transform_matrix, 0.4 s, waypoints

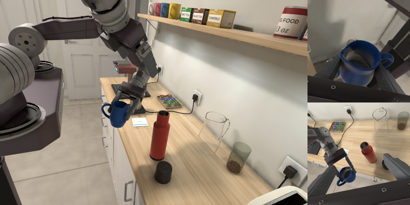R 372 -138 514, 53 43 -73, 45 -87 -19, 110. L 357 19 251, -62 -59 -53, -73 67 11, 71. Camera 214 -605 647, 38 80 -46, 92 -38 11
right matrix: 0.720 0.452 0.526 0.372 0.231 -0.871 0.433 -0.138 0.654 -0.190 -0.732 0.514; gripper: 0.110
left matrix: -0.285 -0.735 -0.616 0.357 -0.457 0.669 -0.587 0.019 0.843 0.114 -0.526 0.251; gripper: 0.071

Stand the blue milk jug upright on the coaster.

right matrix: 0.719 0.453 0.527 0.372 0.231 -0.871 0.433 -0.139 0.655 -0.190 -0.731 0.514
left matrix: -0.496 -0.405 -0.768 0.340 -0.255 0.913 -0.317 0.064 0.830 0.038 -0.556 0.242; gripper: 0.055
